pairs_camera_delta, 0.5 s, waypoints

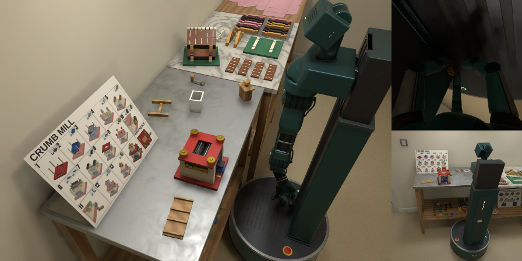R 521 398 1648, 35 77 53, -10 -54 84, 31, tips 0 -27 152, 18 10 150, -21 12 151. Base. Camera 1700, 0 -72 -69

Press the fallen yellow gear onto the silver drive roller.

position x=-4 y=-1 z=+0 rotation rx=+0.1 ry=+0.0 rz=+0.1 grip=-16 thumb thumb_x=+0 thumb_y=+5 thumb_z=-2 index index_x=-1 index_y=+0 index_z=+0 middle middle_x=+7 middle_y=-1 middle_z=-2 | base forward=+0 left=+0 turn_left=+0.0
